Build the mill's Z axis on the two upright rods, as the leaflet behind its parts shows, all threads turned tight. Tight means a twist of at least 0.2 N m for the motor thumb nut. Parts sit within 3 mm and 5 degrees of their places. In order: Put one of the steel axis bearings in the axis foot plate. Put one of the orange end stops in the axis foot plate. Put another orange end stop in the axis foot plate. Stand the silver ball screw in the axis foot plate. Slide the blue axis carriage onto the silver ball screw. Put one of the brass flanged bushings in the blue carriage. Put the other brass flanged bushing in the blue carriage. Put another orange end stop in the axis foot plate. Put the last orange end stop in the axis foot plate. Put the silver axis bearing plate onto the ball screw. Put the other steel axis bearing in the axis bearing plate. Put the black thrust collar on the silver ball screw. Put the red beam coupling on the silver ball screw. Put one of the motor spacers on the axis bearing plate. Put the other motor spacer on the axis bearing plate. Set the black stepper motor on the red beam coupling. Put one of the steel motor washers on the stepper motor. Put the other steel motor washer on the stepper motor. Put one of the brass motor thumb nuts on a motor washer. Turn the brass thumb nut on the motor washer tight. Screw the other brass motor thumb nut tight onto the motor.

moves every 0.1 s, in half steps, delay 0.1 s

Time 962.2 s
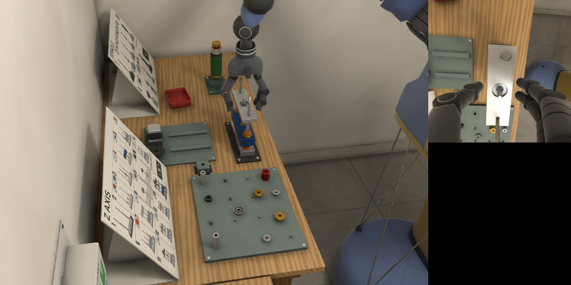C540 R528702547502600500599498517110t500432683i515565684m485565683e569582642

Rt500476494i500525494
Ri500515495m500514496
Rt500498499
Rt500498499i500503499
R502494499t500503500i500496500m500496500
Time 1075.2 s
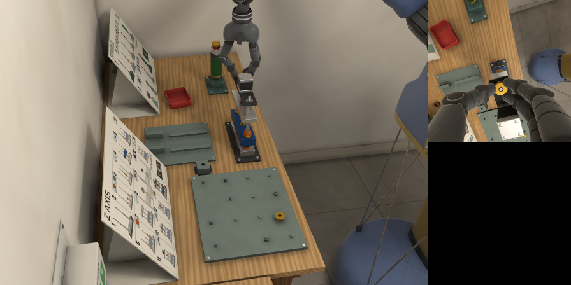C540 R525683564500600500599500484013t500481676i515516678m485517678e583575654

Rt500498500i500502500m500502500
Rt500498500i500503500m500503500
Rt500497500i500504500m500504500
Rt500493500i500508500m500508500
Rt500493499i500509500
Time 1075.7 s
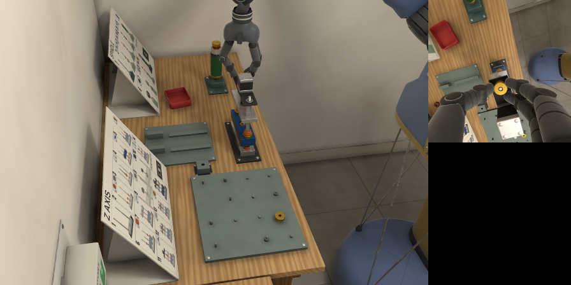C540 R525682563500600500598500483024t500476677i515522678m485522678e583575654

Rt500496500
Rt500499500i500502500
R503496498
R503484498
R503468498i500499500
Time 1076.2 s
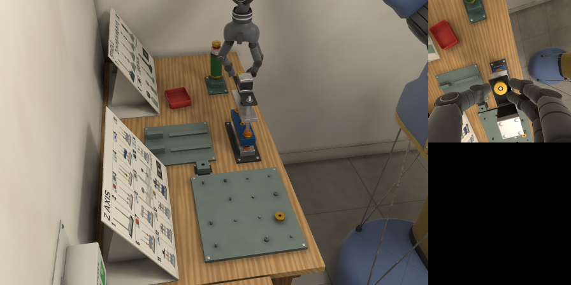C540 R525682563500600500598500483033t500472677i515527678m485526678e583574654

R505444486500504500500e513472488
R509426471500506500500t500499500i500501500m500501500e524438465
R515430439501510502500i500501500e514432445
R523444411501514502500e494450435
R526468394502518499500e473472430
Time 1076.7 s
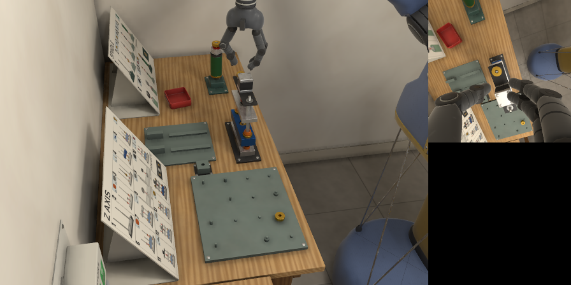C540 R528666552499600500597501475034t500471677i515528678m485527678e586561644

R525484389499520498500e465484429
R525506389499520498500e458496429
R527526393500520500500e453508430
R528544397500520500500e447520432
R526558404497518500500e445530436
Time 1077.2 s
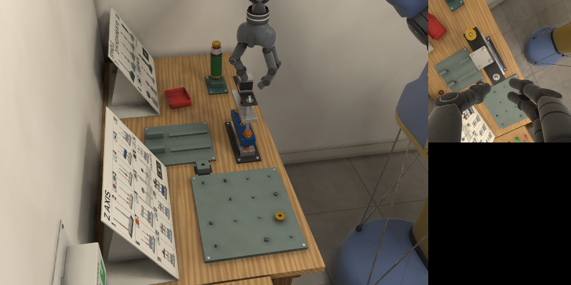C540 R535670524500600501591501458034t500471677i515528678m485527678e576559623

R522566409497518500500e444534435
R523570411497518500500e446538431
R523572411498518501500
R523572411498518501500
R523568411498518501500
